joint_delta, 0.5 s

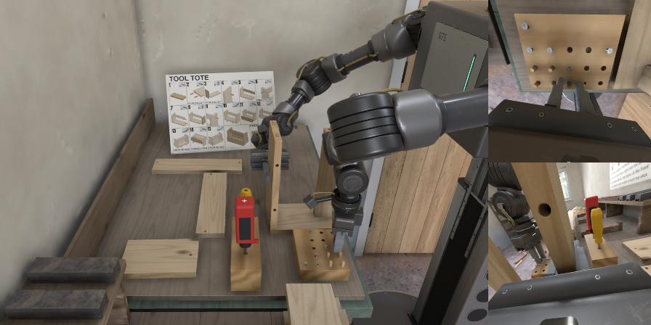R joints 54 32 -92 78 2 43 -125, 530 -21 175, 0 100 0, 100 0 -1, 18. L joints 87 13 -127 117 -57 -19 -6, 379 134 70, 0 0 -100, -26 -96 0, 23. Torso joints 834. Base. Camera 663 853 741, -5 -86 -51, -100 6 1

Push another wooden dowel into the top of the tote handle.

R499499501499498501506482 L501500500500500501500477
